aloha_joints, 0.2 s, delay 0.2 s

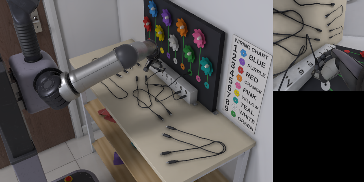R joints 114 18 48 80 -71 -32 -52, 620 -18 96, 56 -31 -77, 1 93 -38, 2, tips 14 28 90, 16 48 92, 6 38 53, -9 36 47. Torso joints 725. Base. Camera -104 -1130 1013, 36 70 -62, 87 -50 -6
[1.989, 0.317, 0.840, 1.402, -1.234, -0.557, -0.915, 0.03, 0.014, 0.028, 0.090, 0.016, 0.048, 0.092, 0.006, 0.038, 0.053, -0.009, 0.036, 0.047, 0.725, 0.000, 0.000, 0.000]

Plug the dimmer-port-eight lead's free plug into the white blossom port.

[1.964, 0.308, 0.874, 1.331, -1.204, -0.584, -0.988, 0.00, 0.015, 0.033, 0.089, 0.017, 0.043, 0.090, 0.006, 0.038, 0.053, -0.009, 0.035, 0.048, 0.725, 0.000, 0.000, 0.000]
